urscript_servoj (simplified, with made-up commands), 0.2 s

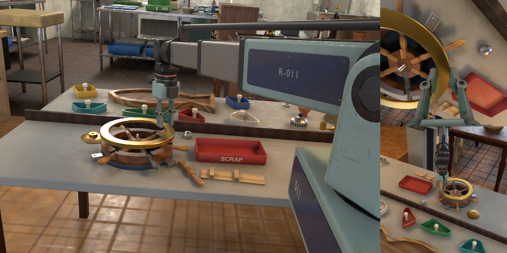R joints 62 83 168 175 -1 -83 -14, 425 -702 92, -1 0 -100, -74 -67 1, 26. Torso joints 666. Base. Camera 288 393 500, 5 -93 -36, -100 -7 7
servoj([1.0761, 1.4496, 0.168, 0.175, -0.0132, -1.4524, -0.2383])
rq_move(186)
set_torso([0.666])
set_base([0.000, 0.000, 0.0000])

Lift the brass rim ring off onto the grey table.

servoj([1.0817, 1.4537, 0.167, 0.174, 0.0063, -1.4569, -0.2463])
rq_move(228)
set_base([0.000, 0.000, 0.0001])
